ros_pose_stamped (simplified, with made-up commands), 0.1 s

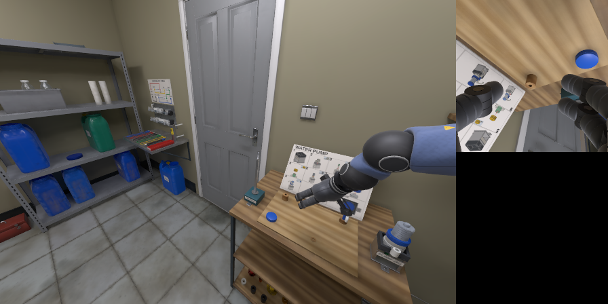R 719 90 198, 45 34 -83, -74 67 -13, 66, tips 0 -46 177, 15 43 178, -15 43 178. Base. Camera 128 54 640, 70 57 -42, 63 -78 0
pose: {position: {x: 0.7194, y: 0.0899, z: 0.1978}, orientation: {x: -0.404, y: 0.866, z: 0.062, w: 0.288}}
gripper: {position: 0.0664}
thumb: {thumb_x: 0.0000, thumb_y: -0.0455, thumb_z: 0.1766}
index: {index_x: 0.0152, index_y: 0.0435, index_z: 0.1783}
middle: {middle_x: -0.0152, middle_y: 0.0434, middle_z: 0.1782}
base: {forward: 0.0000, left: 0.0000, turn_left: 0.000}

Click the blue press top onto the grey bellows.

pose: {position: {x: 0.7065, y: 0.1361, z: 0.1689}, orientation: {x: -0.451, y: 0.842, z: 0.047, w: 0.292}}
gripper: {position: 0.0661}
thumb: {thumb_x: 0.0000, thumb_y: -0.0456, thumb_z: 0.1766}
index: {index_x: 0.0152, index_y: 0.0432, index_z: 0.1778}
middle: {middle_x: -0.0152, middle_y: 0.0437, middle_z: 0.1782}
base: {forward: 0.0001, left: 0.0002, turn_left: 0.000}
